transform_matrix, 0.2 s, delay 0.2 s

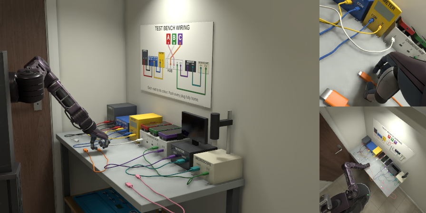R 391 -423 9, 9 2 -100, 21 -98 0, 12, tips 14 22 90, 14 57 91, 5 36 62, -8 34 55, -18 33 50. Base. Camera -1244 -286 523, 95 -24 -19, -25 -97 0
matrix: 0.974 0.210 0.086 0.391 0.209 -0.978 0.020 -0.423 0.088 -0.002 -0.996 0.009; gripper: 0.012; thumb: 0.014 0.022 0.090; index: 0.014 0.057 0.091; middle: 0.005 0.036 0.062; ring: -0.008 0.034 0.055; little: -0.018 0.033 0.050
base: 0.000 0.000 0.000

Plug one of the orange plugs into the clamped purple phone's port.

matrix: 0.974 0.211 0.086 0.392 0.210 -0.978 0.020 -0.423 0.089 -0.001 -0.996 -0.007; thumb: 0.014 0.021 0.090; middle: 0.005 0.037 0.062; ring: -0.008 0.033 0.055; little: -0.017 0.033 0.050
